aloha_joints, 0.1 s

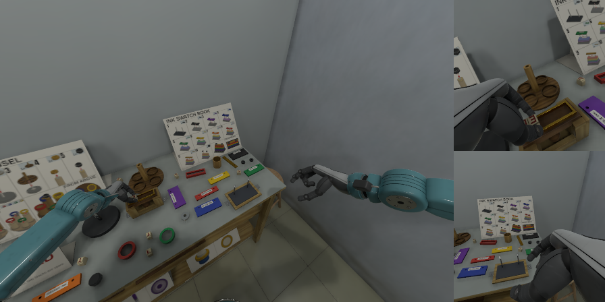R joints 121 82 -143 126 66 -15 69, 408 -235 249, 0 67 -74, 100 0 -1, 34, tips 15 13 125, 15 80 125, 6 44 74. L joints 5 47 -12 103 27 -53 62, 486 379 100, 20 -30 -93, -86 -52 -2, 9, tips 15 -29 124, 15 -61 125, 6 -45 63. Torso joints 408. Base. Camera 122 -2 654, 76 -2 -65, -2 -100 0
[0.095, 0.829, -0.202, 1.798, 0.478, -0.933, 1.075, 0.09, 0.015, -0.029, 0.124, 0.015, -0.061, 0.125, 0.006, -0.045, 0.063, 2.113, 1.436, -2.488, 2.207, 1.158, -0.258, 1.209, 0.35, 0.015, 0.013, 0.125, 0.015, 0.080, 0.125, 0.006, 0.044, 0.074, 0.408, 0.000, 0.000, 0.000]

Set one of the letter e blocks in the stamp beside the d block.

[0.096, 0.830, -0.202, 1.797, 0.480, -0.934, 1.075, 0.00, 0.016, -0.042, 0.121, 0.018, -0.048, 0.121, 0.006, -0.045, 0.063, 2.114, 1.436, -2.488, 2.207, 1.159, -0.258, 1.208, 0.36, 0.015, 0.013, 0.125, 0.015, 0.080, 0.126, 0.007, 0.044, 0.074, 0.408, 0.000, 0.000, 0.000]
